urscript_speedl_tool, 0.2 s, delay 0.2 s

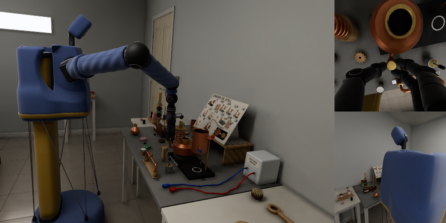R 51 511 1384, 2 100 -3, 9 -4 -100, 14, tips 0 -19 176, 15 22 177, -15 13 176. Base. Camera 656, 2 23 97, 100 -7 0

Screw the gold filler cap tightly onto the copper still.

speedl(in_tool([-0.001, 0.002, -0.011, 0.00, 0.00, 0.00]), a=5)
rq_move(255)
set_thumb([0.000, 0.020, -0.012])
set_index([0.000, -0.012, -0.009])
set_middle([0.000, -0.013, -0.006])
set_base([0.000, 0.000, 0.00])
